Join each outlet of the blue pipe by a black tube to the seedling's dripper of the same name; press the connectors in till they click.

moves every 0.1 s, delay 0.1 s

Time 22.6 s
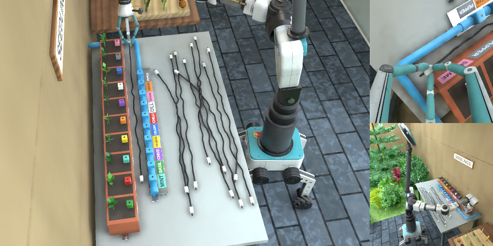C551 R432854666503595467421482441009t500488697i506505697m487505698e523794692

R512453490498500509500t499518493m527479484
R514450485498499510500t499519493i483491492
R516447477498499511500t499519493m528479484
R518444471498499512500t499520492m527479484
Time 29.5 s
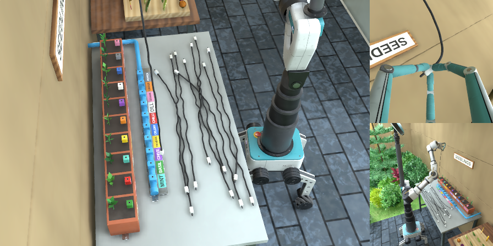C551 R470666522434530431510413452009t500489697i506505698m487505698e537715627

Rt498519493e495499493
R500498499t498519493
Rt498518493
R501499498t498518493
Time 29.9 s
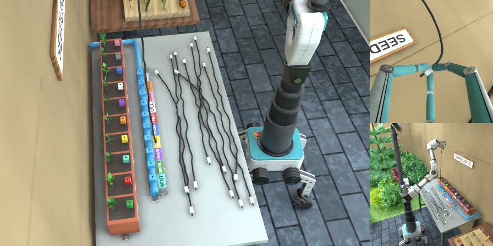C551 R469663522433530431510413452009t500489697i506505698m487505698e536714625

Rt498519493
Rt498519493
Rt498518493
Rt498518493
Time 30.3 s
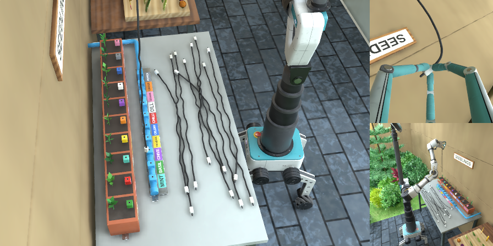C551 R469663522433530431510413452009t500489697i506505698m487505698e536714625

Rt498519493
Rt498519493
Rt498518493
Rt498518493
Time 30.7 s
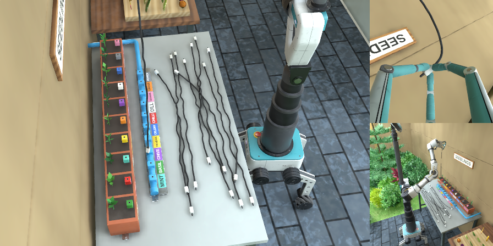C551 R469663522433530431510413452009t500489697i506505698m487505698e536714624

Rt498519493
Rt498519493
Rt498518493
Rt498518493
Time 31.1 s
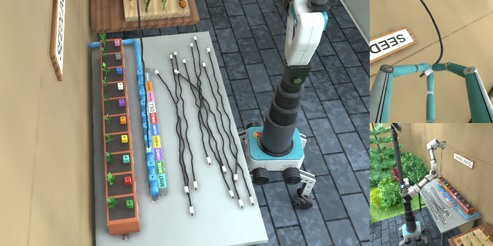C551 R469663522433530432510413452009t500489697i506505698m487505698e536714624

Rt498519493i489493495
Rt498519493
Rt498518494
Rt498518494
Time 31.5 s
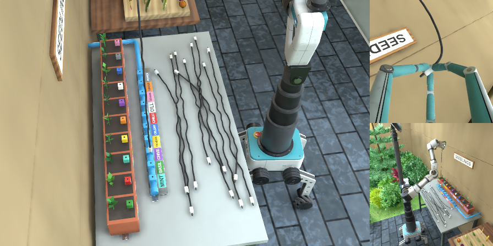C551 R469663522433530432510413452009t500489697i506504698m487505698e536714624

Rt498518493m528476482
Rt498519493m529476482
Rt498519493m528476482
Rt498518493i488494495m527477483
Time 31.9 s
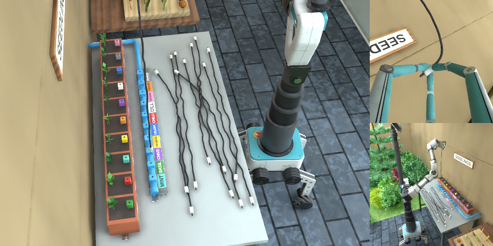C551 R469663522433530432510413452009t500488697i506504698m487504698e536714624

Rt498518493
Rt498519493
Rt498519493
Rt498519493
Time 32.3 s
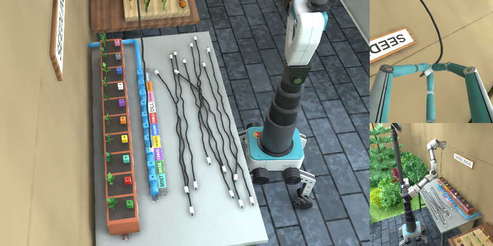C551 R469663522433530432510413452009t500489697i506504698m487505698e536714624

Rt498519493
R504500498t498518493
R508500496t498518493
R514500493t498519493
R522500488t498519493
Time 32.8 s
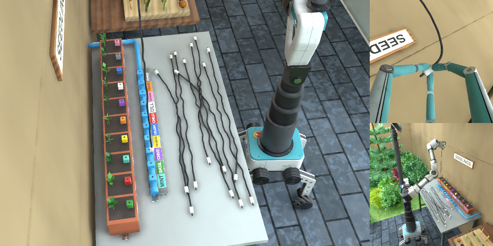C551 R469663522433530432510413452009t500489697i506504698m487505698e536714625

R531500484t498518493
R539501480t498518493
R544502478t498519493
R546502477t498519493i489494495
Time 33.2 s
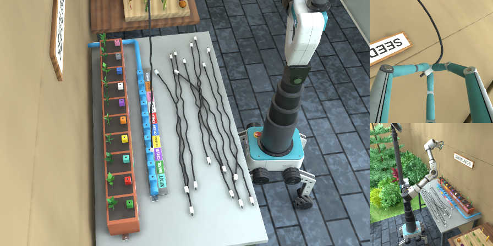C551 R478663517433529432511413452009t500489697i506504698m487505698e536714623

R546501476t498518493
R546501477t498518493e509491489
R547501477t498518493e512484495
R547502477t498519493e513481498
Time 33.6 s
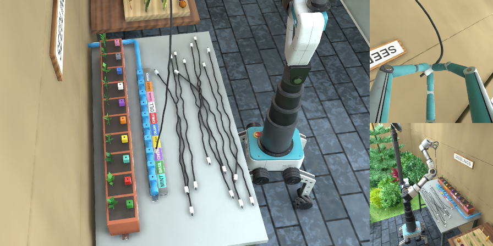C551 R494664510433529432511413452009t500489697i506504698m487505698e539712618

R547501478t498518493e515478500
R546502478t498518493e516478497
R545502478t498518493e518479495
R544503478t498518493e520478496
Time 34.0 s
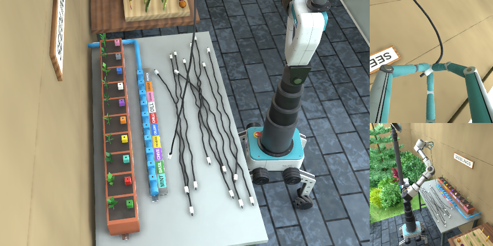C551 R510664502433529432511413452009t500489697i506504698m487505698e544704618

R541505480500499499500t498518493e517482495
R535510484t498519493e512488496
R527516489t498519493e506492501
R517524494501500499500t498518493e501496507
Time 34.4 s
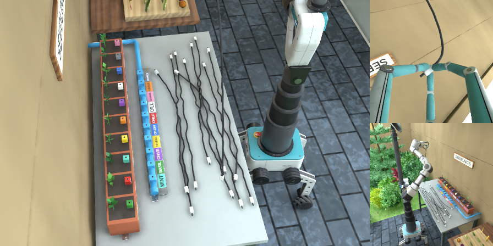C551 R525666495434530431510413452009t500489697i506504698m487505698e550698616

R509529500501500498500t498518493e494501511
R504532507t498518493
R499533513501500497500t498519493
R495532520501500497500t498519493m527476483
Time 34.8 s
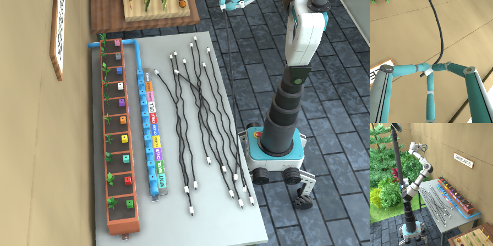C551 R529676495434531432509413451009t500489697i506504698m487505698e549698619

R492531526501500496500t498518493
R491530531502500496500t498518493
R489530535502501496500t498518493
R487530538502501495500t498518493
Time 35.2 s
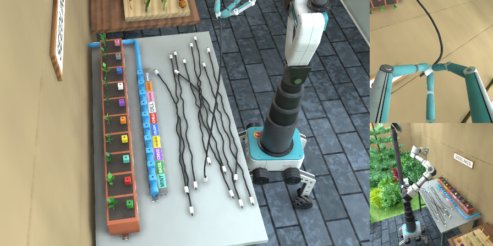C551 R526687503435535432505413451009t500489697i506504698m487504698e542704627

R486531541502501495500t498518493
R484532545503501494500t498518493
R482533549503501494500t498519493e484525547
R481534551503500493500t498519493e486528550
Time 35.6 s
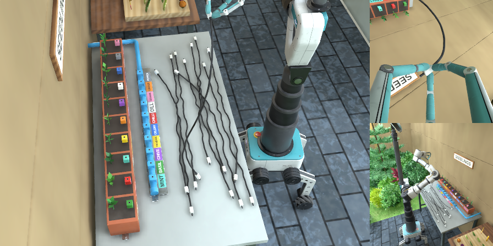C551 R521699518437540434500414449009t500488697i506505698m487504698e534712640

R480535553503500492500t498518493e489530552
R480537553504501491500t498518493
R480539552504501491500t498518493
R482541551505501490500t498518493
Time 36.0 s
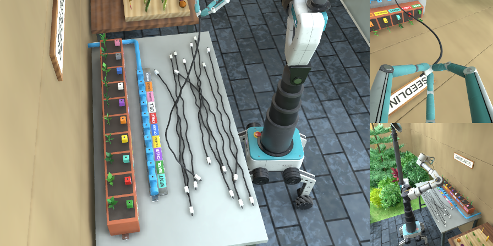C551 R513712537440548435492416446009t500488697i506505698m487504698e530722659

R482543552505501489500t498518493
R481544552505501489500t498518493
R481545552505502489500t498518493
R481544552505502489500t498518493
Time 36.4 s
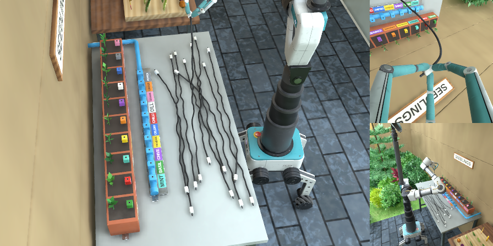C551 R507728556446558439481421442009t500489697i506505698m487504698e530735676

R481544552505502488500t498518493
R481545551505501488500t498518493
R481546551505501488500t498518493
R482547550505501488500t498518493
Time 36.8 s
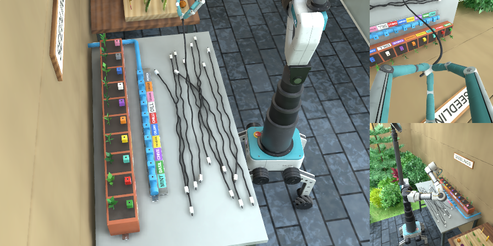C551 R500745576454568443469428438009t500488697i506505698m487504698e534747692

R482547550505501488500t498518493
R482548549505501488500t498518493e524522534
R482548549505502488500t498518493e524521531
R482548549506502488500t498518493
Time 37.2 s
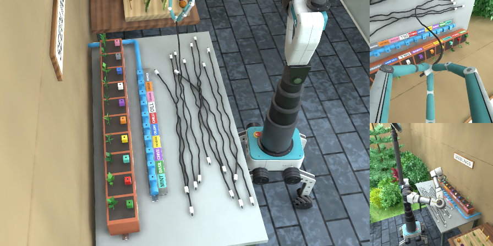C551 R493762594465577447459437434009t500488697i506505698m487504698e541757704

R482549549506502487500t498518493i489493495
R481549549505501487500t498518493
R481549549505501488500t498518493
R482549548505501488500t498518493
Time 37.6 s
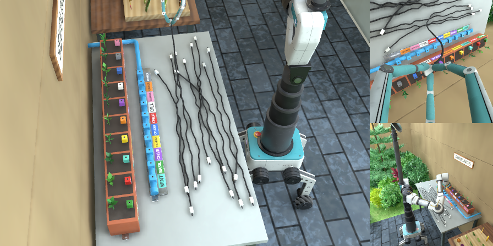C551 R487780612476585453449448432009t500488697i506505698m487504698e548764713

R482550546505502488500t498518493m528477483
R482551543505502489500t498518493
R483552541505501489500t498519493
R484553538505501490500t498519493
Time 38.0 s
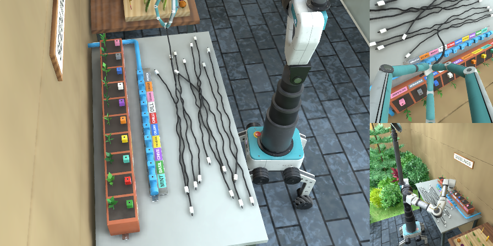C551 R482796628487590457442459430009t500488697i506505698m487504698e552770716

R485554536505501490500t498518493e501512499
R484555535505502491500t498518494
R485554534505502491500t498518493
R486553531504501491500t498519493
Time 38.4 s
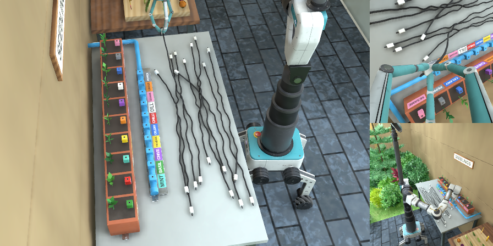C551 R476818644500593463436472429009t500488697i506505698m487504698e552774716

R488550526504501492500t498519493
R490547521503501494500t498519493
R492545516503501496500t498519493
R493543513502501497500t498519493
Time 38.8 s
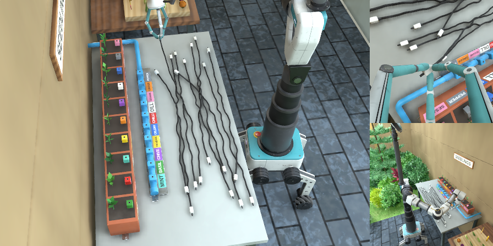C551 R472835653509594466432481429009t500488697i506505698m487504698e550779712

R494541510502500497500t498519493
R495536508t498519493e494509490
R497530506502500498500t498519493
R498521505t498519493
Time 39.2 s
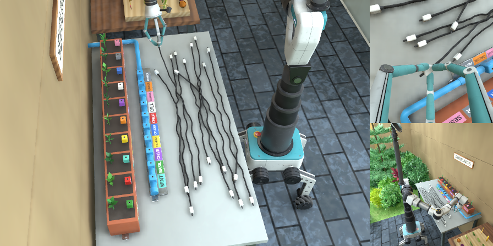C551 R469852659514594468431486429009t500488697i506505698m487504698e548784708

R499513503t498519493i490493495
R500506501t498519493
Rt498519493
Rt498519493
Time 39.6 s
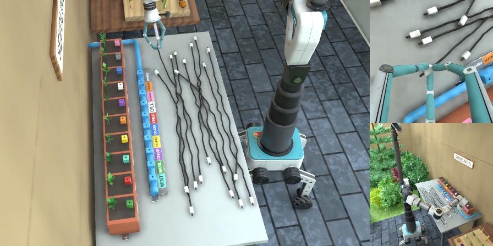C551 R468858660515594470431488429009t500488697i506505698m487504698e547786706

Rt498519493
R501499499t498519493
R501502499t498519493
R501508499t498519493
R501515499t498519493
R501521499t498519493
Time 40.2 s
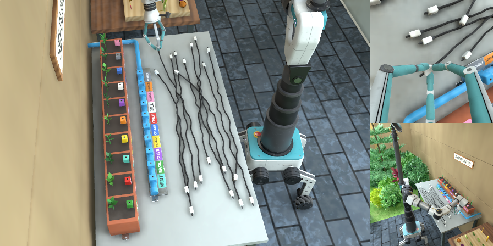C551 R468859660514594470431488429009t500488697i506505698m487504698e547786706

R501522499t498519493
R501518499t498519493
R501511499t498519493m528477482
Rt498519493
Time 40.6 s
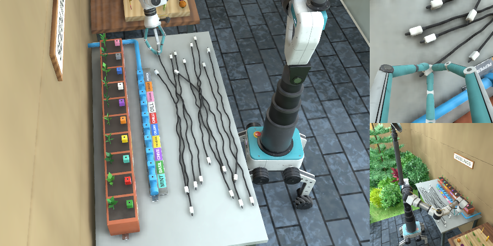C551 R468866660515594470431488429009t500488697i506505697m487504698e547789705

Rt498519493
Rt498519493m527477483
Rt498519493i490493496
Rt498519493
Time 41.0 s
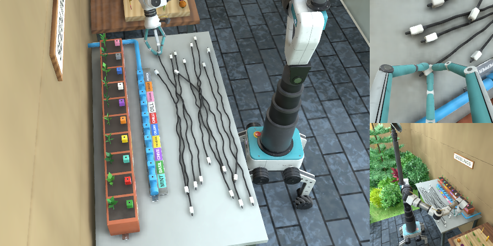C551 R468868661514594470431487429009t500488697i506504697m488504698e547790704

Rt498519493
Rt499515495i494496498m522482488
Rt499510497i499499500m516487492
Rt499507498i501501501m511491495
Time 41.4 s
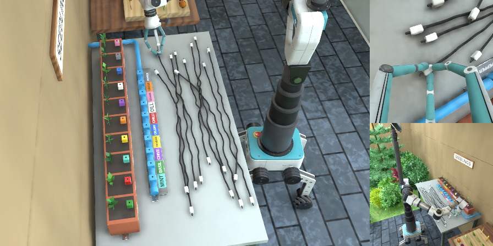C551 R468868661514594470431487429010t500487698i507504697m488504698e547790704

Rt499505499i502502502m508494497
Rt499503499i503502502m506495498
Rt500503499i504503502m505496498
Rt500502500m504497499
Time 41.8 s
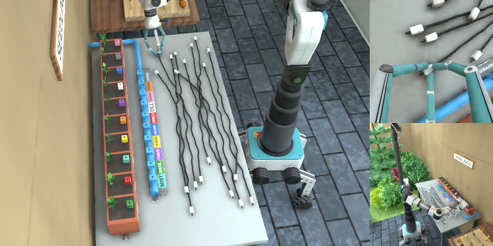C551 R468868661514594470431487429011t500486698i508504697m487505698e547790704

Rt500502500i504503502m503498499
Rt500501500m503499499
Rm502499500
Rt500501500i499499500m500499500
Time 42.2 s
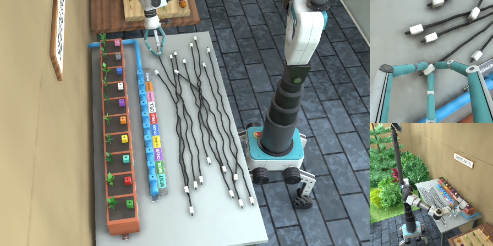C551 R468868660514594470431488429016t500485699i512507699m487506699e547790704

Rt500499500i500500499m499500500
Rt500498500i501500500m498500500
Rt500498500i502501500
Rt500497500i503501500m498501500
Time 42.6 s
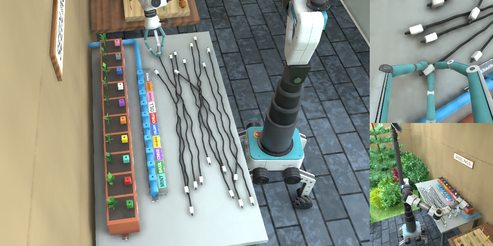C551 R468868660514594470431488429018t500484699i512507699m486506699e547790704

Rt500496500i505503500m496503500
Rt500496500i505503500m496504500
Rt500497500
Rm497503501
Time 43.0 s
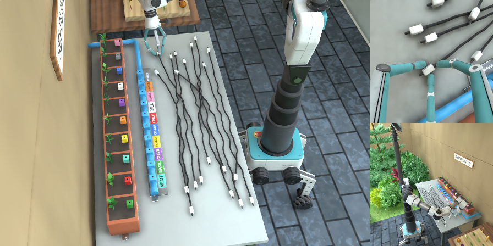C551 R468868660514594470431488429028t500479699i518510699m483509699e547790704

hold
Ri501500501m498503501
Rm498502501
hold
R501498499m497501501
R501496499
R501490499500501500500
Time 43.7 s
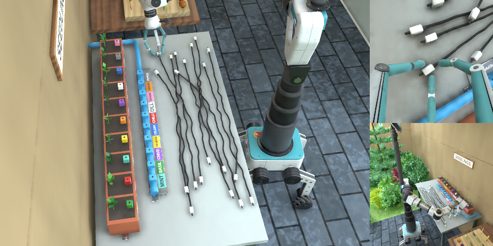C551 R468868660514594470431488429032t500478699i520511700m481512700e547790704

R501482499501502500500m499500500
R500477500503505501500t500499500i498500499m502499499
R499479501508511501500t500502500i495498499m505497499
R498482503512517502500t500500501i499499500m502499500
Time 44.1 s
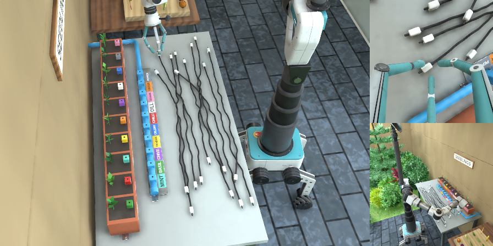C551 R468862661513595471428489431032t500477699i519511699m480512700e547788706

R498485502514520502500t500501500i499499500m502499499
R497485503514521503500t500503499i497498499m504498499
R497486503515521503500t500501500i499500500m501499500e496491500
R496487503514521503500t500502500i498499500m502499500
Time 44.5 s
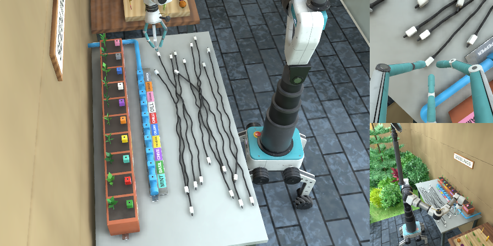C551 R466858662506598483416496446026t500480699i516509699m483510699e548786708

R497488501512518502500t500500501i502501501m498501501
R498491500509514502500
R499494500506508501500
hold
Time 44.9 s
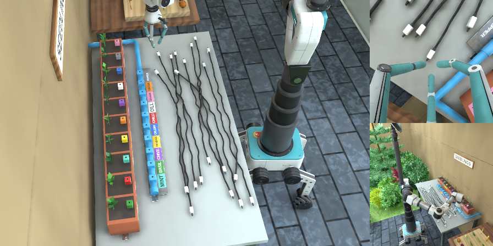C551 R464854665500600498405500468026t500480700i517510700m483510700e547783707

hold
hold
R503506497500500500500
R506513494
R509524491500501500500
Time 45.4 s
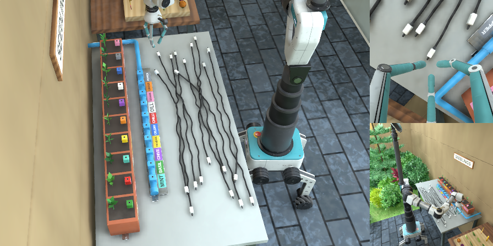C551 R464854665500600500405500469027t500480700i517510700m483510700e546783706

R509529489
R508529491500502500500
R505525494500501500500
R503519497
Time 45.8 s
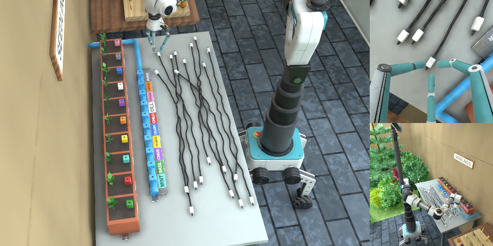C551 R467862662501600500405501470027t500480700i517510700m483510700e547788706

R502513499
R501507499
hold
hold
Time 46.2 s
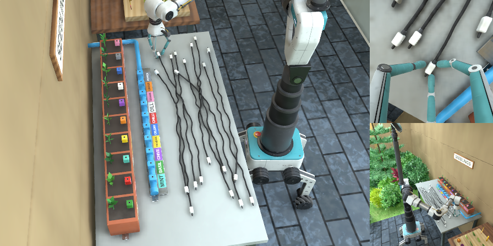C551 R467869661501600500404501471027t500480700i517510700m483510700e548790705

hold
R501499499
R501497500i500501500m500501500
hold
R501497500500501500500t500504500i497499500m503499500
R501499499t500506500i496497500m504497500
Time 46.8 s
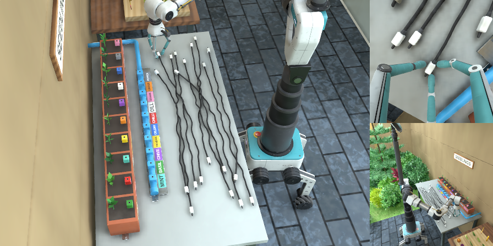C551 R467869661501600500404500471027t500480700i517510700m483510700e548790705

R501500499t500506500i496497500m504497500
Rt500501500i495497500m505497500
Rt500513495i485491494m515491494
Rt500527488i470482484m530482484
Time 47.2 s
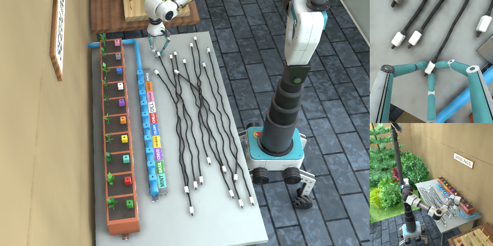C551 R467869661501600500404500472019t500484700i513508700m486509700e548790705

R501500499501500501500t500537482i463475477m537475477
R501500497507498502500t500535484i468476479m532476479
R502500496514497504500
R502500493520493505500e489499487
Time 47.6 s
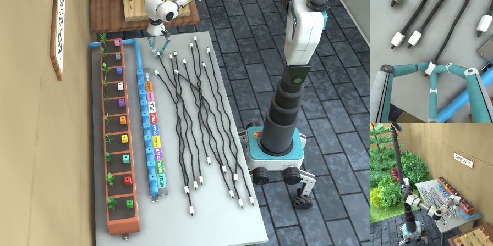C551 R467869661500600502404500471008t500488698i503508696m496508696e548790705

R503501493522490505500e488499485
R502502493522486503500
R503504494523483501500
R503505494524479498500t500533485
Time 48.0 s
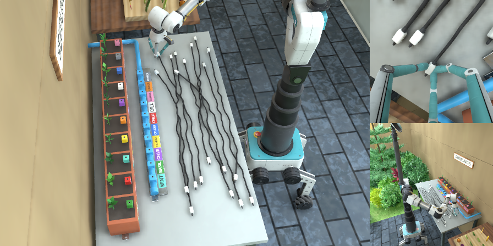C551 R467869661493596526408503461008t500488698i503509696m496508696e544790700

R503505494524476495500
R502505495525473491500
R502505495526471488500
R503506495528468483500
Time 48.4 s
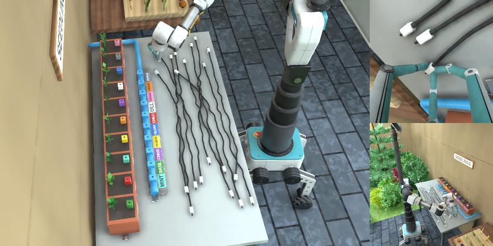C551 R467870661487588546419518443007t500488698i502508696m496508697e538791691

R503506496527469481500e484496470
R502503498520478485500i475476483m536477478
R502499500i480477485
R502490502504496497500i483478486m540480477
